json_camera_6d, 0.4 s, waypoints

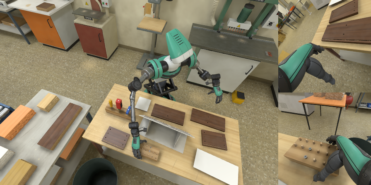R 34 459 1125, 51 66 55, -34 74 -58, 96, tips 15 -22 118, 21 115 119, 4 115 121, -13 115 117, -28 112 97. L 721 55 1379, -3 60 80, -42 -73 53, 96, tips 15 12 123, 21 -106 124, 4 -106 125, -13 -107 122, -28 -104 102. Base. Camera 1209, 3 -60 -80
{"right": {"position": [0.034, 0.459, 1.125], "rotation": [0.788, -0.108, -0.606, -0.341, 0.744, -0.575], "gripper": 0.096, "thumb": [0.015, -0.022, 0.118], "index": [0.021, 0.115, 0.119], "middle": [0.004, 0.115, 0.121], "ring": [-0.013, 0.115, 0.117], "little": [-0.028, 0.112, 0.097]}, "left": {"position": [0.721, 0.055, 1.379], "rotation": [-0.908, 0.317, -0.274, -0.418, -0.734, 0.535], "gripper": 0.096, "thumb": [0.015, 0.012, 0.123], "index": [0.021, -0.106, 0.124], "middle": [0.004, -0.106, 0.125], "ring": [-0.013, -0.107, 0.122], "little": [-0.028, -0.104, 0.102]}, "base": [0.000, 0.000, 0.000]}

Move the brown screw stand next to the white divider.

{"right": {"position": [0.034, 0.459, 1.125], "rotation": [0.788, -0.108, -0.606, -0.341, 0.744, -0.575], "gripper": 0.090, "thumb": [0.015, -0.005, 0.124], "index": [0.021, 0.098, 0.126], "middle": [0.004, 0.096, 0.126], "ring": [-0.013, 0.096, 0.122], "little": [-0.029, 0.107, 0.100]}, "left": {"position": [0.721, 0.055, 1.379], "rotation": [-0.908, 0.317, -0.274, -0.418, -0.734, 0.535], "gripper": 0.096, "thumb": [0.015, 0.012, 0.123], "index": [0.021, -0.106, 0.124], "middle": [0.004, -0.106, 0.125], "ring": [-0.013, -0.107, 0.122], "little": [-0.028, -0.104, 0.102]}, "base": [0.000, 0.000, 0.000]}
